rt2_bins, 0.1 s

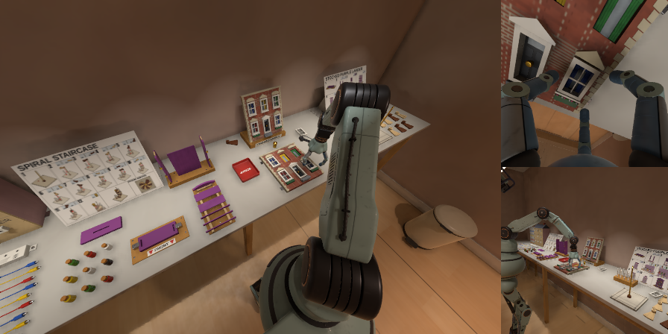R 406 -422 50, -1 2 -100, 0 -100 -2, 85, tips 0 -51 147, 43 25 147, -43 25 147. Base. Camera 35 173 745, 55 -31 -78, -49 -87 0

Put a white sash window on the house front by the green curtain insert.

0 128 128 129 128 128 128 108 128 128 128 127 127 128 128 128 128 128 128 128
